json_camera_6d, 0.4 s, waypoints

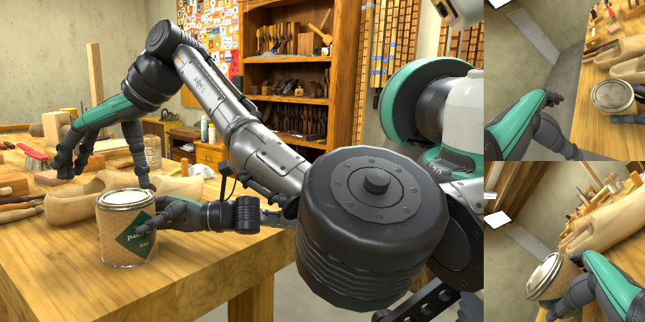R -210 114 713, -87 22 -44, -48 -21 85, 96, tips 15 -11 123, 21 106 124, 4 104 125, -12 104 121, -28 96 107. L -203 22 556, -11 96 26, 97 16 -18, 96, tips 15 12 123, 21 -106 124, 4 -106 126, -12 -107 122, -28 -105 102. Camera 355, 0 -97 -24
{"right": {"position": [-0.210, 0.114, 0.713], "rotation": [-0.098, -0.951, -0.294, -0.480, -0.213, 0.851], "gripper": 0.096, "thumb": [0.015, -0.011, 0.123], "index": [0.021, 0.106, 0.124], "middle": [0.004, 0.104, 0.125], "ring": [-0.012, 0.104, 0.121], "little": [-0.028, 0.096, 0.107]}, "left": {"position": [-0.203, 0.022, 0.556], "rotation": [0.211, -0.235, 0.949, 0.971, 0.159, -0.177], "gripper": 0.096, "thumb": [0.015, 0.012, 0.123], "index": [0.021, -0.106, 0.124], "middle": [0.004, -0.106, 0.126], "ring": [-0.012, -0.107, 0.122], "little": [-0.028, -0.105, 0.102]}}

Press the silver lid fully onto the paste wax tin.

{"right": {"position": [-0.239, 0.120, 0.690], "rotation": [-0.104, -0.956, -0.274, -0.345, -0.224, 0.911], "gripper": 0.086, "thumb": [0.015, 0.006, 0.127], "index": [0.021, 0.099, 0.126], "middle": [0.004, 0.096, 0.125], "ring": [-0.013, 0.102, 0.122], "little": [-0.028, 0.096, 0.107]}, "left": {"position": [-0.204, 0.022, 0.555], "rotation": [0.211, -0.235, 0.949, 0.972, 0.158, -0.177], "gripper": 0.096, "thumb": [0.015, 0.012, 0.124], "index": [0.021, -0.105, 0.124], "middle": [0.004, -0.107, 0.125], "ring": [-0.012, -0.106, 0.122], "little": [-0.028, -0.105, 0.102]}}
